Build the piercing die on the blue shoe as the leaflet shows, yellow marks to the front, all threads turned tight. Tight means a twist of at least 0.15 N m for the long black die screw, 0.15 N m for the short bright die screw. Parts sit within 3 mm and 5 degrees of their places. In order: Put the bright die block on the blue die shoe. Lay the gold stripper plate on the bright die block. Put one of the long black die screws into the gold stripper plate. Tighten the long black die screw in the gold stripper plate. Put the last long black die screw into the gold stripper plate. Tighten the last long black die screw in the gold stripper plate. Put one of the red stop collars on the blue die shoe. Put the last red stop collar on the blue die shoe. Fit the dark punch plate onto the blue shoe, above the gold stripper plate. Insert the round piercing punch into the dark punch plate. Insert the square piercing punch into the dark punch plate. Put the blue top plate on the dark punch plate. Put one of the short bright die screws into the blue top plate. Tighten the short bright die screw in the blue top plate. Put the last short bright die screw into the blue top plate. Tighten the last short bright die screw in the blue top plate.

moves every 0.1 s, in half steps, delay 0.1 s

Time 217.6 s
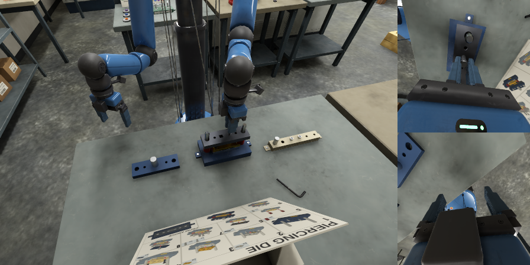C551 R417636378498600493404500529094e440608453 L526632362501600500524500403017e540588439

L500526502
L500518500
L500510500
L500504500
L500504500
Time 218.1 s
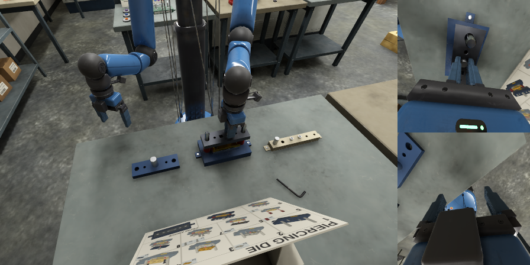C551 R417636378498600493404500529094e440608453 L525638362501600500524500403017e540588440

hold
hold
L500502500500500500513
L500498500
hold
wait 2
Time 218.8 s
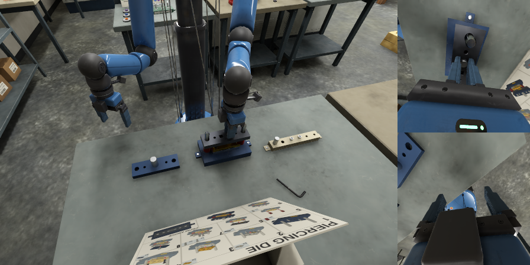C551 R417636378498600493404500529094e440608453 L525638362501600500524500403030e540588440

hold
hold
hold
L500490500500500500506
L500476500
L504458501
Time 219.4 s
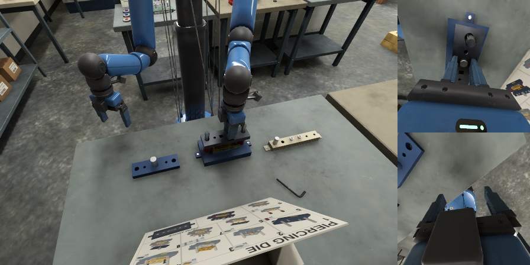C551 R417636378498600493404500529094e440608453 L525636362501600500524500403030e540588440

L510444500
L529444500
L551456500
L577474497
L595492495
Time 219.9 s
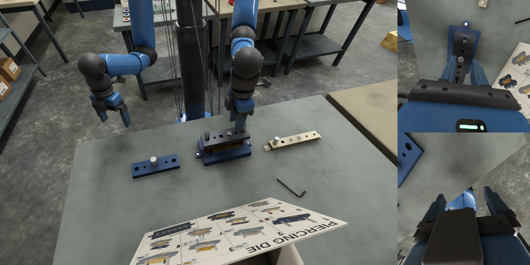C551 R417636378498600493404500529094e440608453 L532624362501600500524500403036e542587438

L601506499
L600518503
L595532506
L586546508
L572554507
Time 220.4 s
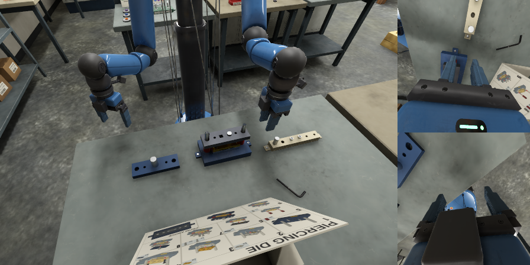C551 R417636378498600493404500529094e440608453 L561628362500600500524500403036e556589440

L556556507
L536548506
L518534504
L506518501
L502508500
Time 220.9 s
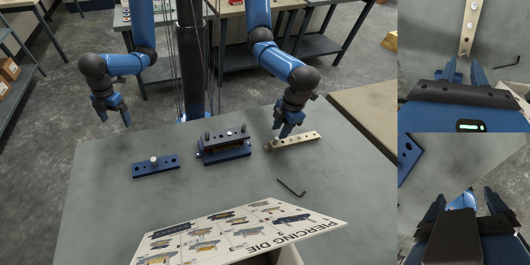C551 R417636378498600493404500529094e440608453 L572641363500600500523500403036e560590442

hold
hold
hold
L500502500
L500506500
L500514498500498500500
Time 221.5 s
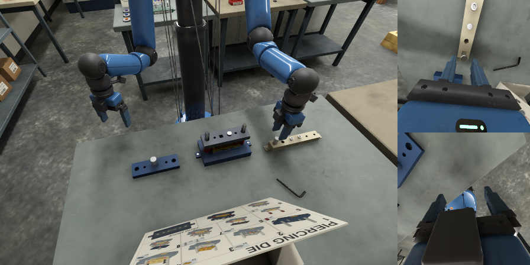C551 R417636378498600493404500529094e440608453 L573642363500600500524500403036e560590442

L500522498
L500524500
L500522500
L500516500
L500508500
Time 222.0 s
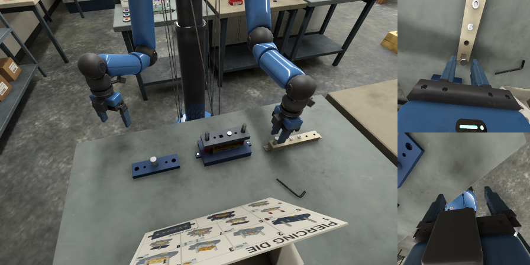C551 R417636378498600493404500529094e440608453 L573648363500600500524500403036e560590442

L500504500
hold
hold
hold
L500498500500500500464
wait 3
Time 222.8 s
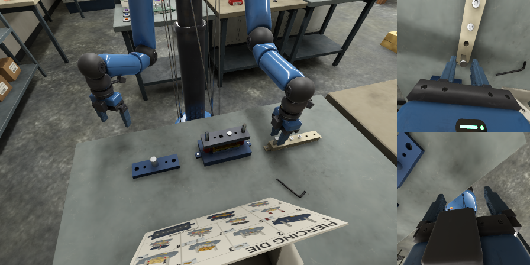C551 R417636378498600493404500529094e440608453 L573649363500600500524500403036e560590442

hold
hold
hold
L500500502
hold
hold
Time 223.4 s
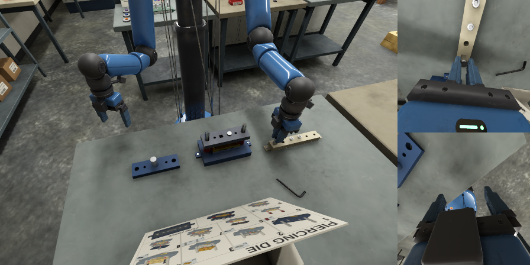C551 R417636378498600493404500529094e440608453 L573648363500600500524500403017e560590442

hold
L500494500
L500488500
L500474500
L500460500
L498444501
